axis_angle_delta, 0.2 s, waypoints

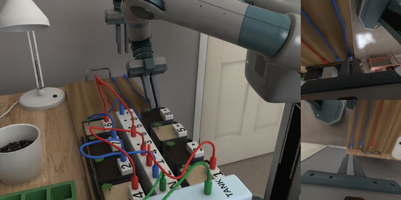R 575 -294 150, 3 -9 -100, 96 29 1, 19. L 457 41 58, -19 60 -78, -95 -31 0, 12. Base. Camera 499 879 520, -3 -89 -46, -100 3 -1

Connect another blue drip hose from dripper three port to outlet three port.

right position: -0.2 0.9 -1.4; rotation: -0.96 -0.26 0.00 4.9
left position: -0.1 0.1 0.6; rotation: -0.95 -0.30 0.00 10.3; gripper: 0.0
base: 0.0 0.0 0.0
